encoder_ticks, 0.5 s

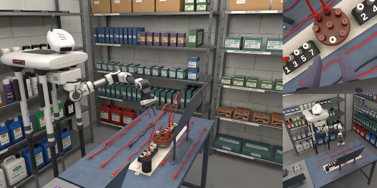R joints -62 104 88 93 -96 -70 -11, 845 114 190, 38 -7 -92, -37 -93 -8, 32. Torso joints 672. Base. Camera 1472 -1234 835, -45 84 -31, 88 47 -1
1346,3234,3053,3108,957,1254,1928,32,672,0,0,2048

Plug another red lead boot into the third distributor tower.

1377,3274,3064,2994,861,1068,2205,32,673,0,0,2048
